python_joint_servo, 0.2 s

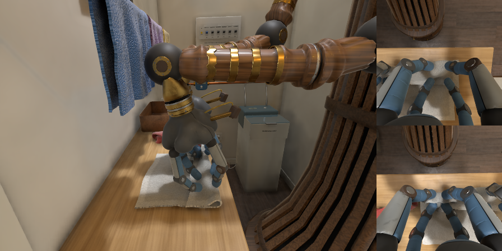R joints -35 21 2 67 8 -101 -11, 507 96 908, -29 0 -96, 68 70 -21, 24, tips 0 -23 177, 21 0 176, 0 20 176, -21 0 176. L joints 7 6 -9 86 1 -109 -43, 507 238 908, -28 0 -96, -68 71 20, 42, tips 0 31 179, 31 0 179, 0 -30 179, -31 0 179. Torso joints 667. Base. Camera 534 632 1202, 3 -93 -36, -100 -2 -3
right.servo_j([-0.612, 0.361, 0.040, 1.163, 0.148, -1.770, -0.195])
right.gripper.move(0.024)
right.move_thumb(0.000, -0.023, 0.177)
right.move_index(0.021, 0.000, 0.176)
right.move_middle(0.000, 0.020, 0.176)
right.move_ring(-0.021, 0.000, 0.176)
left.servo_j([0.129, 0.107, -0.154, 1.509, 0.023, -1.899, -0.757])
left.gripper.move(0.042)
left.move_thumb(0.000, 0.031, 0.179)
left.move_index(0.031, 0.000, 0.179)
left.move_middle(0.000, -0.030, 0.179)
left.move_ring(-0.031, 0.000, 0.179)
torso.move(0.667)
base.move(0.000, 0.000, 0.000)

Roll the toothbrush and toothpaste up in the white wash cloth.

right.servo_j([-0.612, 0.361, 0.040, 1.164, 0.148, -1.771, -0.194])
right.gripper.move(0.021)
right.move_thumb(0.000, -0.021, 0.176)
right.move_index(0.019, 0.000, 0.175)
right.move_middle(0.000, 0.018, 0.175)
right.move_ring(-0.019, 0.000, 0.175)
left.servo_j([0.130, 0.080, -0.154, 1.549, 0.018, -1.869, -0.758])
left.gripper.move(0.048)
left.move_thumb(0.000, 0.035, 0.179)
left.move_index(0.036, 0.000, 0.179)
left.move_middle(0.000, -0.035, 0.179)
left.move_ring(-0.036, 0.000, 0.179)
